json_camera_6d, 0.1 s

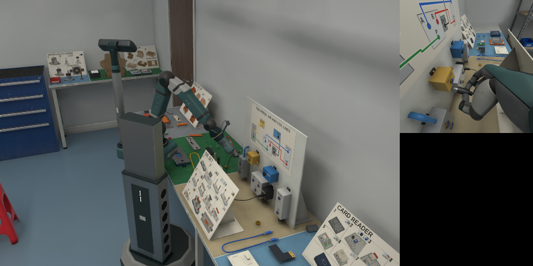R 216 123 1983, 61 52 60, 21 63 -75, 2, tips 15 34 106, 19 57 107, 6 45 62. Base. Camera 2063, 0 -90 -44
{"arm": {"position": [0.216, 0.123, 1.983], "rotation": [0.767, -0.582, -0.271, 0.211, 0.627, -0.750], "gripper": 0.002, "thumb": [0.015, 0.034, 0.106], "index": [0.019, 0.057, 0.107], "middle": [0.006, 0.045, 0.062]}, "base": [0.000, 0.000, 0.000]}

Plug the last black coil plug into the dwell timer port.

{"arm": {"position": [0.232, 0.093, 1.945], "rotation": [0.729, -0.613, -0.304, 0.191, 0.610, -0.769], "gripper": 0.000, "thumb": [0.018, 0.052, 0.096], "index": [0.023, 0.038, 0.095], "middle": [0.006, 0.045, 0.062]}, "base": [0.000, 0.000, 0.000]}
